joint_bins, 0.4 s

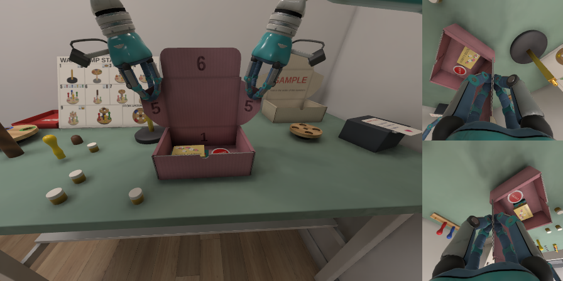R joints 72 42 -53 88 79 -88 -43, 540 -139 1027, 15 20 -97, -18 97 18, 0, tips 0 -6 123, 7 0 123, 0 8 123, -7 0 122. L joints 77 42 -60 86 83 -84 -39, 541 130 1025, 15 -19 -97, 14 98 -17, 1, tips 0 6 122, 7 0 122, 0 -8 122, -6 0 123. Torso joints 487. Base. Head -3 30. Camera 167 -5 1106, 86 -5 -50, -5 -100 0

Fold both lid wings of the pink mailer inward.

128 125 126 142 113 122 200 0 128 128 128 128 128 128 128 128 128 128 128 128 130 124 126 140 114 122 202 0 128 128 128 128 128 128 128 128 128 128 128 128 128 128 128 128 128 128
